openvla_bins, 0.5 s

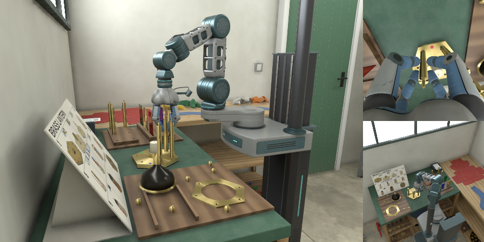R -65 22 1045, 0 98 22, -58 18 -79, 27, tips 0 -23 157, 23 0 157, 0 23 157, -23 0 157. Base. Camera 394, -1 -97 -24

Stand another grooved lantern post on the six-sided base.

128 103 122 128 128 128 44 128 128 128 128 128 128 128 128 128 128 128 128 128 128 128
